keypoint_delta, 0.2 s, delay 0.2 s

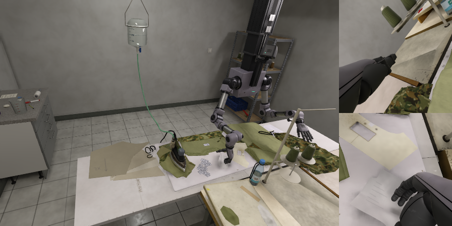R 522 1052 1156, -50 83 26, 76 56 -32, 81, tips 15 -16 121, 24 80 126, 5 80 125, -14 81 121, -35 81 110. L 1239 937 1320, 11 96 -27, 13 25 96, 29, tips 56 -104 74, 30 -143 97, 5 -154 102, -20 -145 98, -44 -121 87. Base. Camera 1890, 4 50 87, 100 -7 0

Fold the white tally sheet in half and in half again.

R472459511530543487557507476t500500500i500501500m500501500r500500500l500500500 L475526488506499500475501499i500500500m500500500r500500501l500499498 B500500500
